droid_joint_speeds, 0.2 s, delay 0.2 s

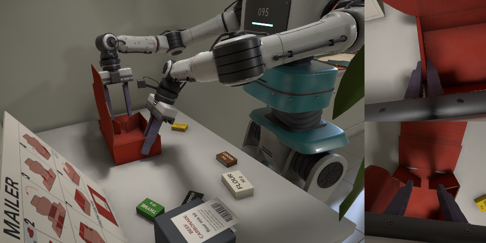R joints 62 34 -54 69 -106 95 -71, 554 -234 875, -5 21 -98, -99 -13 2, 55. L joints 81 3 -106 86 -125 77 -79, 506 -33 833, 44 6 -90, 13 -99 0, 8. Torso joints 383. Base. Camera 604 661 1256, -28 -86 -43, -95 32 -2

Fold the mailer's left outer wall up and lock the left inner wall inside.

[0.04, 0.03, 0.02, -0.07, 0.00, -0.04, -0.16, 0.59, -0.01, -0.01, -0.01, -0.02, -0.01, -0.01, 0.00, 0.95, 0.000, 0.000, 0.000, 0.00]
